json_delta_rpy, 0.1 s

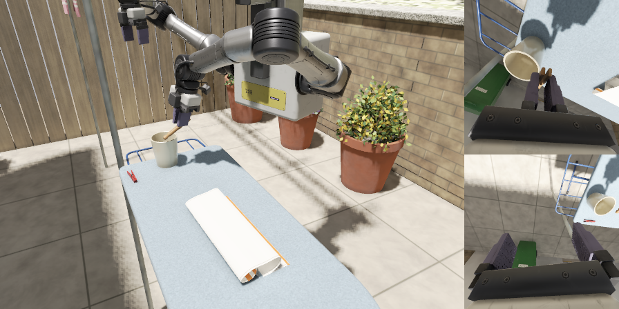R 343 -388 1250, 0 0 -100, 0 100 0, 94. L 410 -65 1042, 18 -19 -97, 3 98 -18, 13. Base. Camera 974 744 1444, -61 -63 -48, -71 71 -2

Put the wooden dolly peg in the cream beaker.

{"left": {"position": {"x": 4.6, "y": -9.6, "z": 8.8}, "rotation": {"roll": 0.3, "pitch": 6.4, "yaw": 3.8}, "grip": 0.10}}
